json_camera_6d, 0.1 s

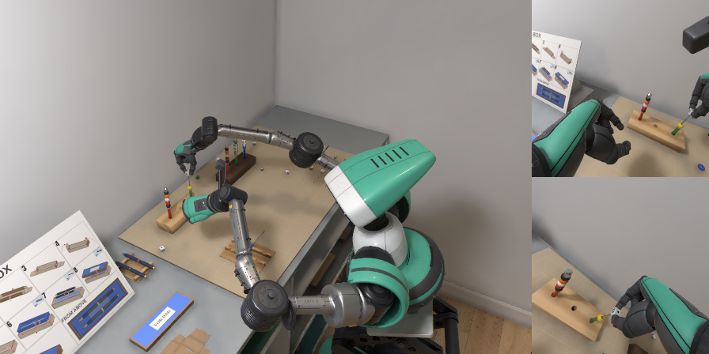R -272 -22 1604, 2 77 64, -88 -29 38, 2, tips 15 34 124, 16 58 126, 7 45 63, -10 42 56, -22 42 51. L -220 99 1449, -13 24 96, 98 -14 16, 12, tips 15 -28 125, 15 -65 126, 6 -44 74, -10 -40 66, -22 -39 59. Base. Camera 1092, 1 -81 -58
{"right": {"position": [-0.272, -0.022, 1.604], "rotation": [-0.478, 0.567, -0.671, -0.878, -0.290, 0.381], "gripper": 0.002, "thumb": [0.015, 0.034, 0.124], "index": [0.016, 0.058, 0.126], "middle": [0.007, 0.045, 0.063], "ring": [-0.010, 0.042, 0.056], "little": [-0.022, 0.042, 0.051]}, "left": {"position": [-0.220, 0.099, 1.449], "rotation": [-0.173, -0.961, 0.217, 0.977, -0.139, 0.162], "gripper": 0.012, "thumb": [0.015, -0.028, 0.125], "index": [0.015, -0.065, 0.126], "middle": [0.006, -0.044, 0.074], "ring": [-0.010, -0.040, 0.066], "little": [-0.022, -0.039, 0.059]}, "base": [0.000, 0.000, 0.000]}

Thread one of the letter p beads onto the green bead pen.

{"right": {"position": [-0.272, -0.005, 1.617], "rotation": [-0.478, 0.567, -0.671, -0.878, -0.289, 0.382], "gripper": 0.001, "thumb": [0.016, 0.043, 0.122], "index": [0.017, 0.048, 0.123], "middle": [0.007, 0.045, 0.063], "ring": [-0.011, 0.042, 0.056], "little": [-0.022, 0.042, 0.050]}, "left": {"position": [-0.220, 0.099, 1.449], "rotation": [-0.173, -0.961, 0.217, 0.977, -0.139, 0.162], "gripper": 0.012, "thumb": [0.015, -0.028, 0.125], "index": [0.015, -0.065, 0.126], "middle": [0.006, -0.043, 0.074], "ring": [-0.010, -0.040, 0.066], "little": [-0.021, -0.039, 0.059]}, "base": [0.000, 0.000, 0.000]}
